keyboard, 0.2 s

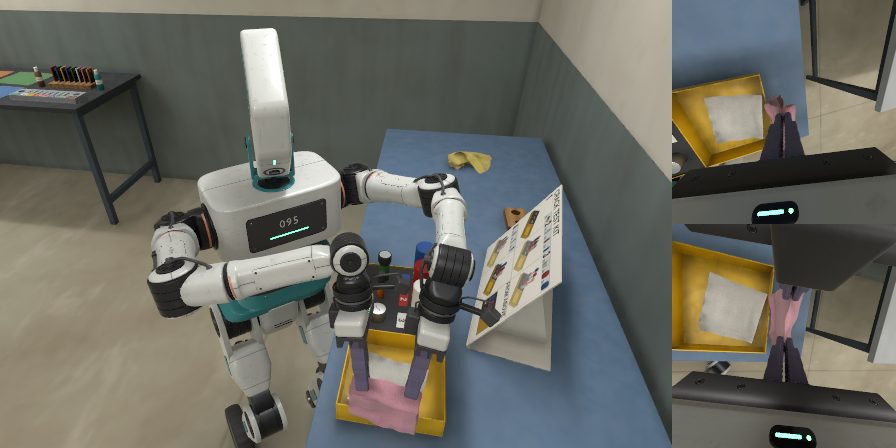R 39 723 531, 9 96 -26, -20 -23 -95, 5. L 129 722 513, -19 96 -20, -20 -24 -95, 5. Base. Camera 888, -1 57 82, 100 1 0

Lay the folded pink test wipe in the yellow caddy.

R> d5 f15 s9 k2 x5 L> d5 f15 s9 k2 x5
